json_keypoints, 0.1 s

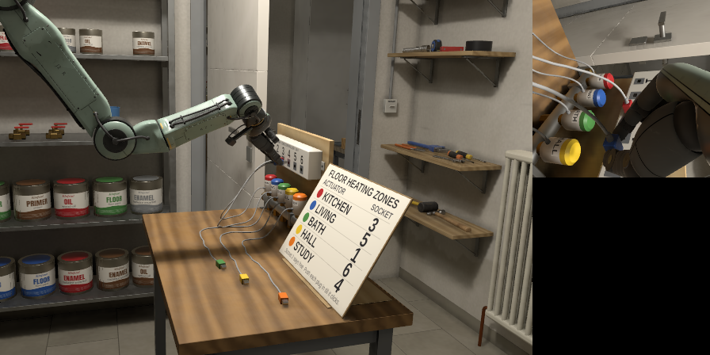R 730 -248 236, 59 -30 -75, 50 87 5, 5, tips 20 38 148, 22 70 150, 9 54 76, -13 52 67. Base. Camera -440 -1237 504, 74 64 -21, 66 -75 3
{"arm": {"points": [658.9, -212.3, 326.3, 723.8, -258.9, 235.8, 736.3, -237.0, 237.1], "thumb": [20.3, 37.7, 148.1], "index": [21.5, 70.3, 150.0], "middle": [8.5, 53.9, 75.9], "ring": [-13.5, 51.8, 66.7]}, "base": [0.0, 0.0, 0.000]}

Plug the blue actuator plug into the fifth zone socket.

{"arm": {"points": [667.3, -218.2, 316.8, 733.4, -261.7, 225.9, 743.2, -244.2, 226.9], "thumb": [21.8, 44.4, 146.3], "index": [22.6, 63.9, 148.1], "middle": [8.5, 53.9, 76.1], "ring": [-13.5, 51.3, 67.5]}, "base": [-0.1, 0.0, 0.000]}
